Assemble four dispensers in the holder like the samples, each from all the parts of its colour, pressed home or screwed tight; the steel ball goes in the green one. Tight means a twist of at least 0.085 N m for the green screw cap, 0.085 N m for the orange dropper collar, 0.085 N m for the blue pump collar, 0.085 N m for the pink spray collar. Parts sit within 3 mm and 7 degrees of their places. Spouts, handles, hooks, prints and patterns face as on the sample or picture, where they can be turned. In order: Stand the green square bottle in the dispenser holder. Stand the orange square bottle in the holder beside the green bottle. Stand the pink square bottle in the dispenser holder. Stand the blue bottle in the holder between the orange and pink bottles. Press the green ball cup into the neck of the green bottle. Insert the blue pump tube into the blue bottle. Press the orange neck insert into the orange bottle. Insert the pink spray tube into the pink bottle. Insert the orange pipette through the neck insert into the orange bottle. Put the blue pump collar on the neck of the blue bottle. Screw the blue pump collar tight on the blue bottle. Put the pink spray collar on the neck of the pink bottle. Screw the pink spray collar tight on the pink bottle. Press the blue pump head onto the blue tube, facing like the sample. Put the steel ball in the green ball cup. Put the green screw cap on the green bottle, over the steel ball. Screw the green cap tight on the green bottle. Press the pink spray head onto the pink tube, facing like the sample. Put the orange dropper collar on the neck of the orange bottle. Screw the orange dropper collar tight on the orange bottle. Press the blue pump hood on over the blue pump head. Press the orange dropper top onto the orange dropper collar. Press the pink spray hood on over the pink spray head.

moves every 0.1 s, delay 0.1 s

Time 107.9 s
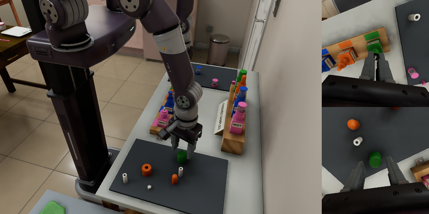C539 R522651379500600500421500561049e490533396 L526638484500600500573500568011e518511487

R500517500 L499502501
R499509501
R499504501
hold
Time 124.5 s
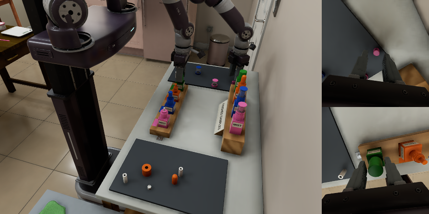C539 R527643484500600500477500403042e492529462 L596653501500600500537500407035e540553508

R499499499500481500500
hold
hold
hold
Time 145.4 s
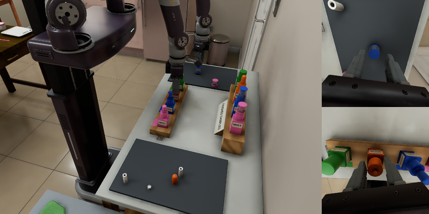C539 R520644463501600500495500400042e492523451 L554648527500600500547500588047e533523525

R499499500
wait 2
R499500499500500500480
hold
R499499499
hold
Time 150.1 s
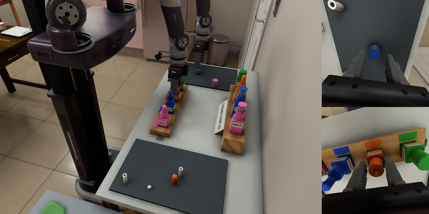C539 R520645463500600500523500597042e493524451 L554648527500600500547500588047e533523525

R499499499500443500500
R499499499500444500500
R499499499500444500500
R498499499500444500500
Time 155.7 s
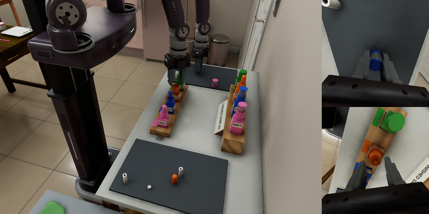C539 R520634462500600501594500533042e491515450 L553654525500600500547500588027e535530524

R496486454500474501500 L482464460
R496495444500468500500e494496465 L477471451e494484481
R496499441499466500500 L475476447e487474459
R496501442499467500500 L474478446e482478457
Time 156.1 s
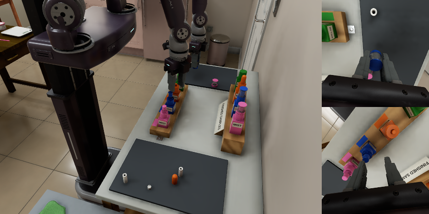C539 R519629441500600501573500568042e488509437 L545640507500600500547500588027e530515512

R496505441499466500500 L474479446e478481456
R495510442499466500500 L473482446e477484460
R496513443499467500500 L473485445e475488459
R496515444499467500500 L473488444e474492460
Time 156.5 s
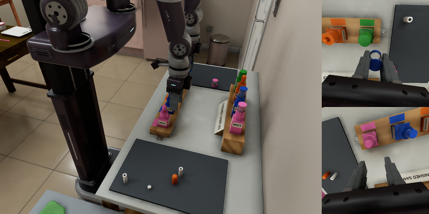C539 R517632415500600501530500595042e489510421 L533631484501600501547499588027e520506493

R496516444499467500500 L473489444e473494463
R497515443499467499500 L472490445e473496465
R497515443499467499500 L472490445e473498468
R496516444499467500500 L473491446e474500471
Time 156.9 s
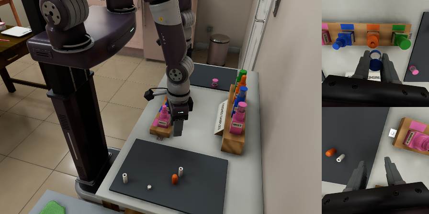C539 R516639390500600501480499598042e489517404 L522626460501600501547499588027e507503476

R496516445499468500500 L477497454e480505476
R497515447499469500500 L483503466
R498512455499474499500 L490506481
R498509465498480499500 L496507493
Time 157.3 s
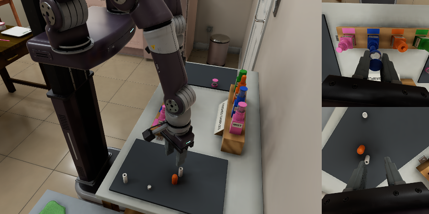C539 R515646366500600501437499578042e487526388 L513626442501600501547499588027e497504465

R498505479498487500500
R499502490499493500500
R500500497
L499500501
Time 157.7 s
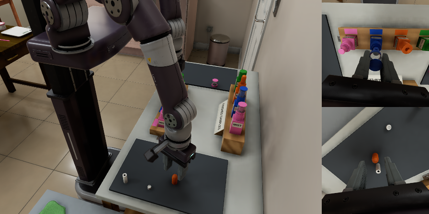C539 R514648357500600500425500566042e485531382 L513628441500600500547500588027e497506464

R499500501
hold
hold
hold
L500499503
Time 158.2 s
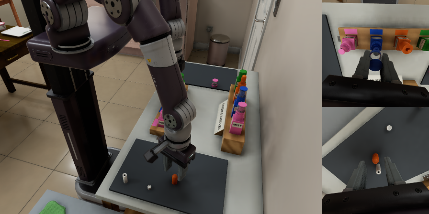C539 R514648357500600500425500566042e485531382 L513628441500600500547500588027e497506464

R499498503 L500500504
hold
L499499502
hold
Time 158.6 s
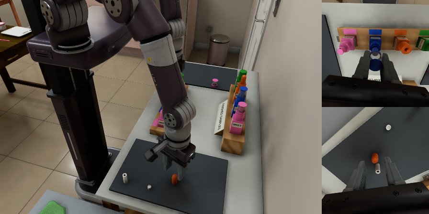C539 R514648358500600500425500566042e485531382 L513628442500600500547500588027e497506464

hold
R500505501500500500495 L499505501
R501512501 L499512502
R501519501 L499516501
R500522501 L499516501
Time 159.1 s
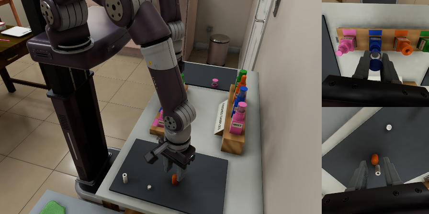C539 R514651358500600500425500566037e486534381 L512631442500600500547500588027e498508463

R500518501 L499516501
R500511501 L499515501
R499504501 L499513502
R499500501 L499511502
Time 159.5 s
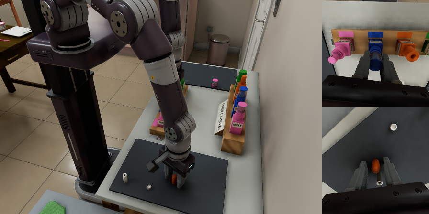C539 R514659358500600500425500566037e487541380 L512638442500600500547500588027e500514460

L499512502
L499510502
L499505502
L499499502
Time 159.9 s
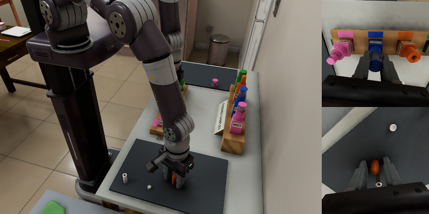C539 R514660358500600500425500566037e487542380 L512639442501600500547500588027e500515460

L499495502
L499492502
hold
hold
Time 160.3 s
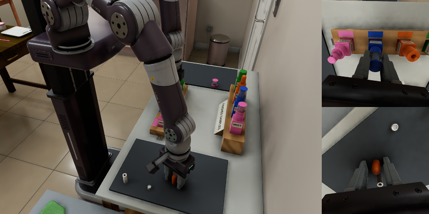C539 R515660358500600500425500566037e487542380 L513637442500600500547500588026e500514461

hold
hold
L499503502
L499506502
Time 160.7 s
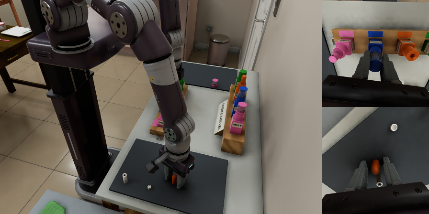C539 R514660358500600500425500566037e487541380 L513637442500600500547500588026e500513461

L499504502
hold
hold
R500499501500500500472 L499500502500500500520
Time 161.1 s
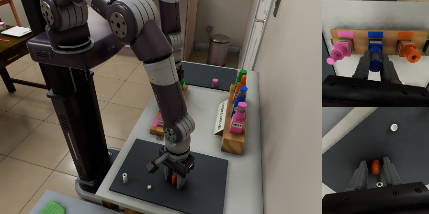C539 R514660358500600500425500566037e487541380 L513639442500600500547500588026e500515460

hold
L499500501
hold
L499495501
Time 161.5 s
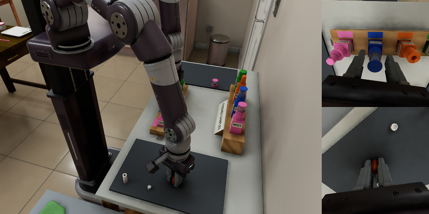C539 R515660358500600500425500566016e487542380 L512639442500600500547500588046e500515460

L499488501
R499494501 L500480501
R499485501 L500472502
R499476504 L507473509
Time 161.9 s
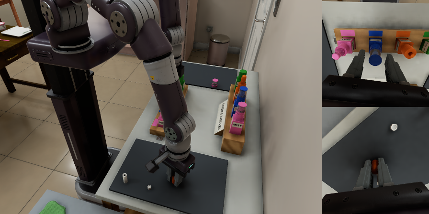C539 R515658358500600500425500566016e487541380 L513632442500600500547500588046e499511462

R499467507 L520484522500499500500
R500467521500503500500 L531497532500498500500
R502473542500508501500 L537508538501497500500
R502479556500510501500 L539515540
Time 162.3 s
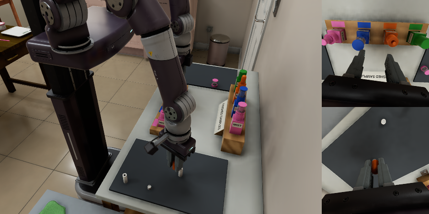C539 R515645364501600499428501569016e486529384 L523627452500600500545500589046e503505470

R501482561500511500500 L539517540500498500500
R501483562501511500500 L539518540
R501483563501511500500 L539518540500498499500
R501483563501512500500 L539518540501497499500
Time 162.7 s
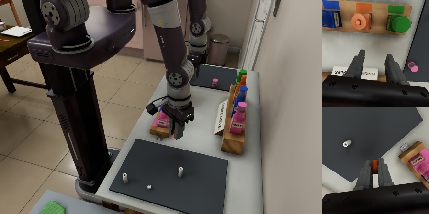C539 R516637390500600498440502580016e488517400 L540635468499600500543501590046e518511480

R501483563501512500500 L539518540
R501484563502511501500 L539518540500498499500
R501484562502511501500 L539518539500498498500
R501485562501511500500 L534516535501498499500
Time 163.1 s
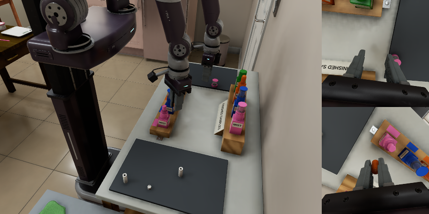C539 R518630418500600499455501589016e488510419 L558643485499600499539501592046e529521493

R501487562501512500500 L528513529501498499500
R501492563501512500500 L519509521
R502498563501512500500 L511505511
R501506557502510500500 L504502504
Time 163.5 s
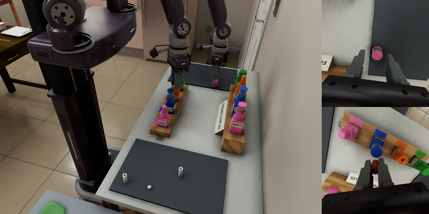C539 R519625445500600498472502596016e486506437 L569649496499600500538500593046e535530502

R501513546502508500500 L501500501
R500515530501506500500
R499512514
R499508504
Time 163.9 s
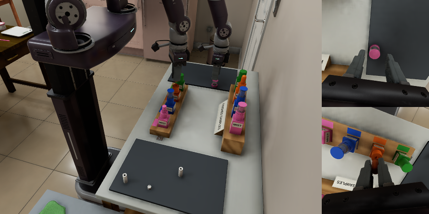C539 R520631463499600499482501598016e488512449 L570649497500600500538500593046e536531503

hold
hold
hold
hold
hold
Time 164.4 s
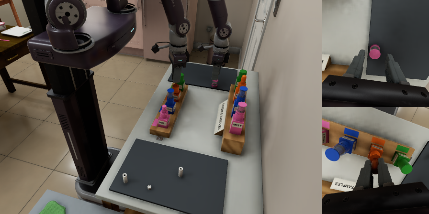C539 R520632463500600499482501598016e489514450 L570649497500600500538500593046e536531503

L499499499
R498500498 L498499498
L498499498
R499499498
hold
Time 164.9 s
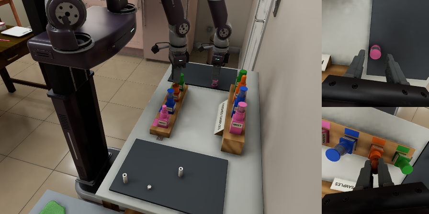C539 R520632463500600499482501598016e489514450 L570649496500600500537500593046e536531503

hold
R500504500 L500504499
R500509500 L500510500
R500511499 L500517500
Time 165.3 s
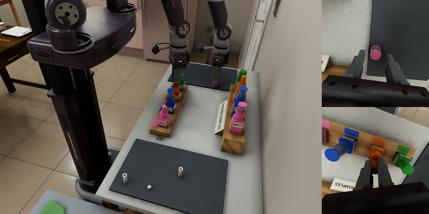C539 R520634463500600499482501598016e489514450 L570651496500600500538500593046e536532503

R499512499 L499521500
R498511499 L499517499
R498511499 L499510499
R499511499
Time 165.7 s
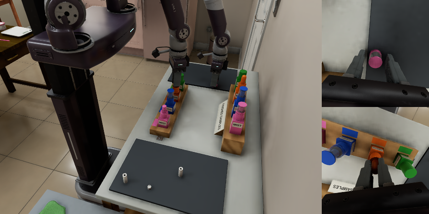C539 R520637463500600500482500598017e491517450 L570659496500600500538500593046e537540503

L501501500
R499505499
R499499499
R499495499
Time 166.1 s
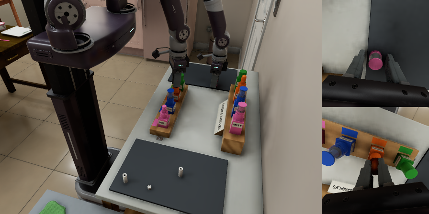C539 R520638463500600500482500598017e491518450 L571660496500600500538500593046e538541503

R498493500
R498494500
hold
hold
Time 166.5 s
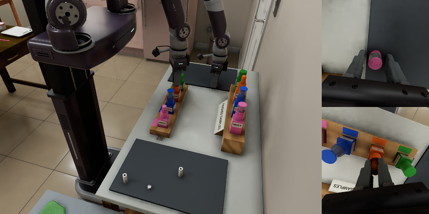C539 R520636463500600499482501598016e490517450 L571659497500600500538500593046e538541503

R499499499
hold
R499503499
R498506500
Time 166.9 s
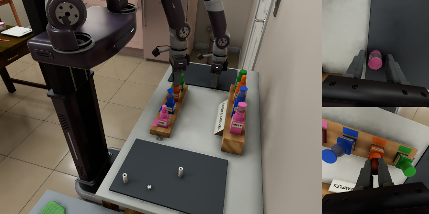C539 R520636463500600499482500598016e490516450 L571659497500600500538500593046e538541503

R498504500
R499501499
hold
hold
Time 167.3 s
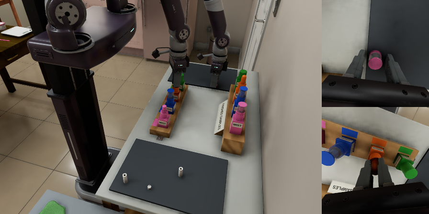C539 R520638463500600499482500598016e491518450 L571659497500600500538500593046e538541503

R499500499500500500540 L499499499500500500471
R499500499500500500540
R499500500500500500526
L499499500
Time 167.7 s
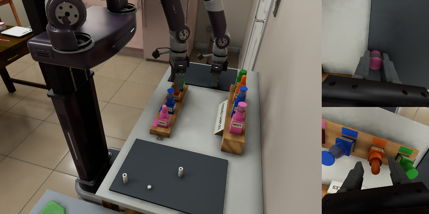C539 R520638463499600500482500598056e491518450 L571659496500600500538500593026e538541503

R498498499
R498491498
R498481496 L498498499
R496468488 L497490498
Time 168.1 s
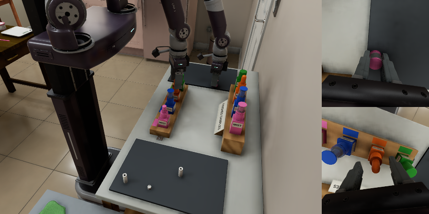C539 R520635462499600500482500598060e490517450 L571659497500600500538500593026e538541503

R493460478 L495481494
R488469462 L487469485
R484484447 L478461474
R482494441 L469466463
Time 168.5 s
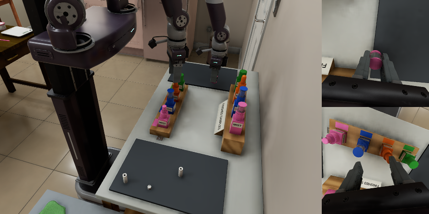C539 R517622450500600500482500598060e484504442 L567649492501600500537500593026e535532500

R483499440 L463475456
R483502440 L461479453
R482502441 L460481453
R482502440 L459481453
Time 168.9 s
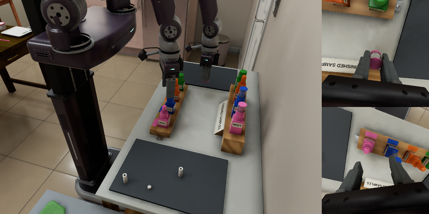C539 R509621423500600501482499598060e481500427 L551638473501600501538499593026e526518488

R483502441 L459482453
R482501440499500500500 L459481452
R483501442 L459482453
R485501449 L459484453
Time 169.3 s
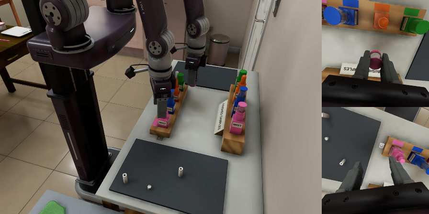C539 R502622397500600501482499598060e477500410 L533630453501600501538499593026e512510474

R488501459 L459486452
R492501474 L459490452
R496500487 L459495453
R498499495 L465502460
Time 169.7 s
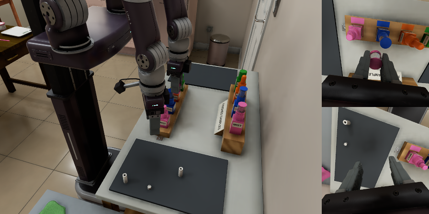C539 R497623382500600501482499598060e474502398 L515625432501600501538499593026e498507463

L473508470
L484510482
L494509493
L499505500
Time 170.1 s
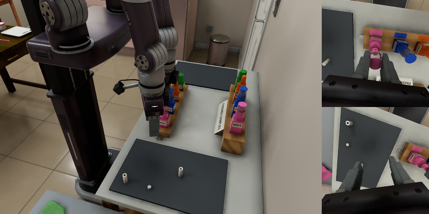C539 R497623381500600500482500598060e473502398 L506629420500600501538499593026e490512455

hold
hold
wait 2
L499499501
R500499502
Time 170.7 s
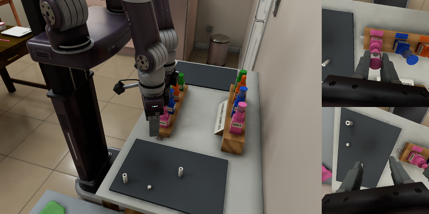C539 R497623381500600500482500598060e473502398 L506630420500600500538500593026e490513455

R500499503 L499499502
hold
hold
hold
Re504498496 L500505502
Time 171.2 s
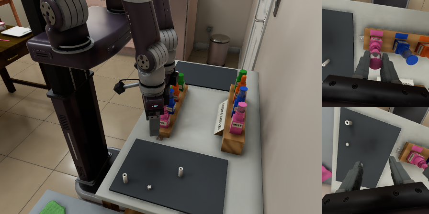C539 R497623381500600500482500598060e474502398 L505629421500600500538500593026e490513455

L500510502
L500514501
L499516502
L499514501
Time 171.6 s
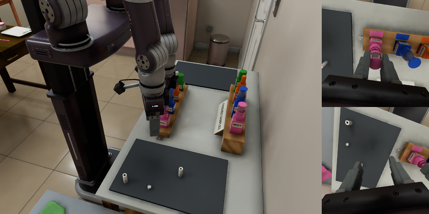C539 R497623381500600500482500598060e475501397 L506634421500600501537499593026e491516453

L499513502
L499511502
R500499501 L499512502
hold
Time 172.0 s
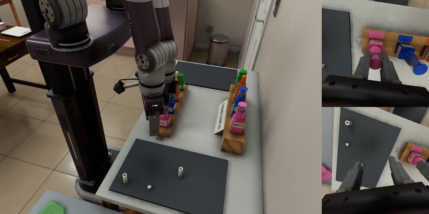C539 R497623381500600500482500598060e475501397 L506638421500600500537500593027e491520452

hold
L499506502
L499501502
L499497502
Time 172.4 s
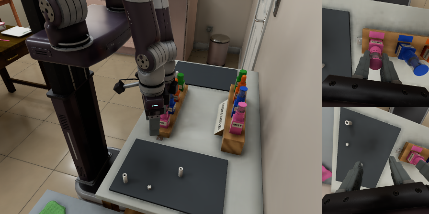C539 R497623381500600500482500598060e475501397 L506638421500600500537500593027e491520451

L499494502
L499493502
hold
hold
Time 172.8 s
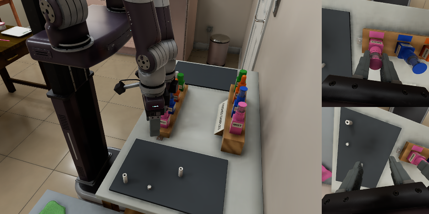C539 R497623381500600500482500598060e475501397 L506637421500600500538500593027e491519452

hold
L499502501
L499505501
hold
